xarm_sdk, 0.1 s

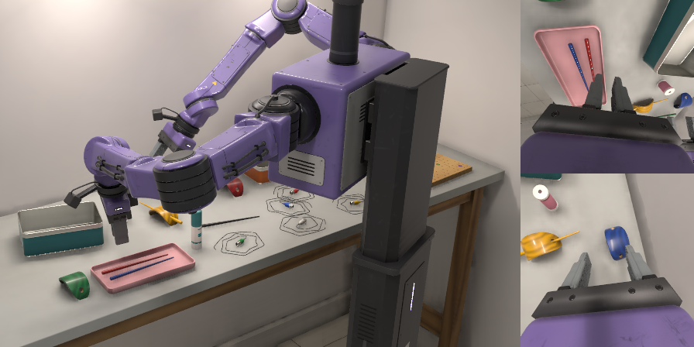R 540 40 67, 35 44 -83, 90 -41 16, 63. L 375 362 76, 8 -21 -98, 80 -57 18, 20. Base. Camera -653 1452 896, 48 -77 -41, -84 -54 3
right.set_servo_cartesian([539.9, 39.5, 67.1, 169.1, -32.8, 71.2])
right.set_gripper_position(571)
left.set_servo_cartesian([375.4, 362.3, 75.9, 169.3, 6.8, 52.9])
left.set_gripper_position(182)
base.move(0.0, 0.0, 0.0)

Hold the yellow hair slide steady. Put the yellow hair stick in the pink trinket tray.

right.set_servo_cartesian([505.6, 42.7, 75.9, 172.9, -34.9, 57.0])
left.set_servo_cartesian([399.8, 318.1, 84.8, 169.5, 4.7, 39.9])
left.set_gripper_position(185)
base.move(0.1, 0.0, 0.0)
